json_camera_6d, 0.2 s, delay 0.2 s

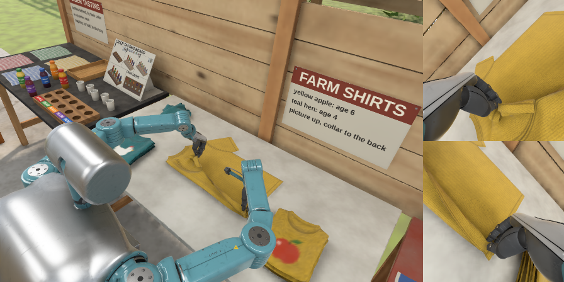R 127 260 1120, -31 90 29, 60 -6 80, 0, tips 14 44 122, 23 53 125, 4 55 125. L -66 63 1322, -15 85 50, -65 29 -70, 0, tips 12 -49 121, 22 -50 124, 4 -53 126. Base. Camera 906, 4 -80 -60
{"right": {"position": [0.127, 0.260, 1.120], "rotation": [-0.742, -0.421, 0.521, 0.595, -0.058, 0.801], "gripper": 0.000, "thumb": [0.014, 0.044, 0.122], "index": [0.023, 0.053, 0.125], "middle": [0.004, 0.055, 0.125]}, "left": {"position": [-0.066, 0.063, 1.322], "rotation": [0.743, 0.428, -0.515, -0.653, 0.294, -0.698], "gripper": 0.000, "thumb": [0.012, -0.049, 0.121], "index": [0.022, -0.050, 0.124], "middle": [0.004, -0.053, 0.126]}, "base": [0.000, 0.000, 0.000]}

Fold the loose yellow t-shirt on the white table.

{"right": {"position": [0.128, 0.265, 1.125], "rotation": [-0.743, -0.427, 0.516, 0.574, -0.009, 0.819], "gripper": 0.000, "thumb": [0.019, 0.070, 0.109], "index": [0.020, 0.036, 0.115], "middle": [0.005, 0.044, 0.119]}, "left": {"position": [-0.060, 0.083, 1.347], "rotation": [0.743, 0.423, -0.519, -0.652, 0.282, -0.704], "gripper": 0.000, "thumb": [0.018, -0.069, 0.110], "index": [0.019, -0.032, 0.115], "middle": [0.005, -0.043, 0.120]}, "base": [0.000, 0.000, 0.000]}
